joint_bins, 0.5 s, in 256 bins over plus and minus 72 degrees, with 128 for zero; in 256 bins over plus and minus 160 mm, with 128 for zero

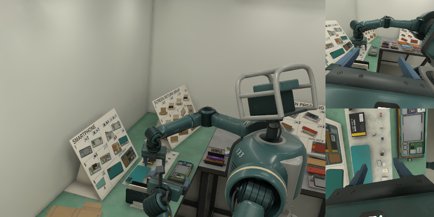R joints 86 32 -94 86 -108 99 135, 523 -224 81, 5 -36 -93, -99 -15 0, 75. L joints 11 31 4 128 -69 76 -47, 346 109 255, 5 -99 -10, -99 -4 -10, 110. Torso joints 377. Base. Camera 67 1150 936, 28 -89 -36, -94 -32 6

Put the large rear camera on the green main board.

125 123 118 125 117 135 138 50 128 128 128 128 128 128 128 255 128 128 128 128
